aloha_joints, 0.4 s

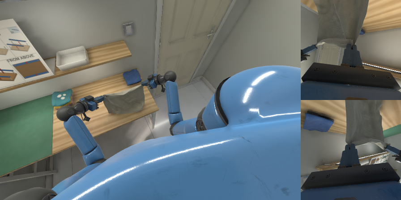R joints 15 5 119 46 -91 -48, 543 -173 267, 54 60 -59, -74 67 0, 2. L joints 9 4 120 42 -88 -43, 542 134 268, 54 -60 -59, 74 67 0, 3. Torso joints 767. Base. Camera 91 -27 856, 45 -20 -87, -41 -91 0
[0.150, 0.071, 2.101, 0.738, -1.542, -0.755, 0.03, 0.258, 0.091, 2.073, 0.797, -1.596, -0.829, 0.02, 0.767, 0.000, 0.000, 0.000]

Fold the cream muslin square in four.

[0.120, 0.140, 1.953, 0.684, -1.478, -0.771, 0.05, 0.218, 0.156, 1.927, 0.738, -1.523, -0.847, 0.00, 0.767, 0.000, 0.000, 0.000]
